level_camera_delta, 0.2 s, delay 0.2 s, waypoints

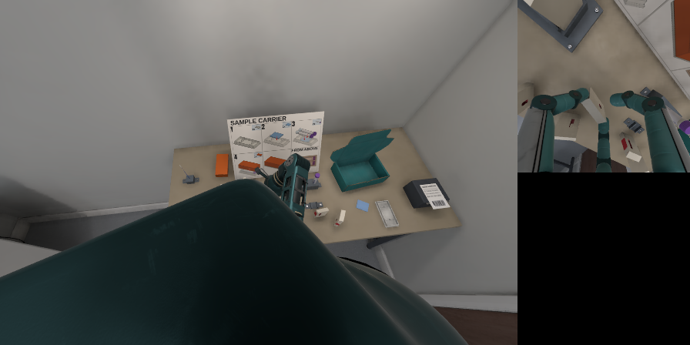R 71 815 361, 4 99 10, 94 -7 33, 44, tips 0 -35 152, 17 10 148, -31 18 152. Base. Head 64 60. Camera 1690, 0 87 50, 100 0 0

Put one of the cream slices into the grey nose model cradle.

R458467499495535497486t500510497i500500500m515491495 B501500500 E497500
